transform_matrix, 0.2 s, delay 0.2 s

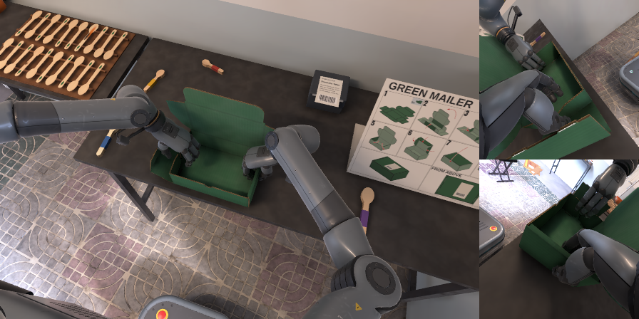R 602 -109 812, -5 -7 -100, -8 99 -6, 3, tips 16 37 122, 24 57 123, 6 57 124, -13 55 120. L 570 125 846, -2 6 -100, -4 100 6, 45, tips 17 -16 123, 26 -79 125, 6 -76 124, -15 -76 121. Base. Camera 209 -184 1659, 45 15 -88, 32 -95 0
right matrix: -0.995 -0.085 -0.051 0.602 -0.081 0.994 -0.069 -0.109 0.057 -0.064 -0.996 0.812; gripper: 0.003; thumb: 0.016 0.037 0.122; index: 0.024 0.057 0.123; middle: 0.006 0.057 0.124; ring: -0.013 0.055 0.120
left matrix: -0.999 -0.042 -0.021 0.570 -0.043 0.997 0.064 0.125 0.018 0.065 -0.998 0.846; gripper: 0.045; thumb: 0.017 -0.016 0.123; index: 0.026 -0.079 0.125; middle: 0.006 -0.076 0.124; ring: -0.015 -0.076 0.121
base: 0.000 0.000 0.000

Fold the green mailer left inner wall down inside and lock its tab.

right matrix: -0.995 -0.086 -0.052 0.602 -0.082 0.994 -0.071 -0.110 0.058 -0.066 -0.996 0.807; gripper: 0.000; thumb: 0.022 0.069 0.107; index: 0.023 0.039 0.114; middle: 0.006 0.048 0.119; ring: -0.013 0.051 0.118
left matrix: -1.000 -0.022 0.012 0.572 -0.023 0.999 -0.042 0.124 -0.011 -0.042 -0.999 0.899; gripper: 0.061; thumb: 0.017 -0.008 0.123; index: 0.027 -0.085 0.125; middle: 0.006 -0.085 0.124; ring: -0.016 -0.085 0.121
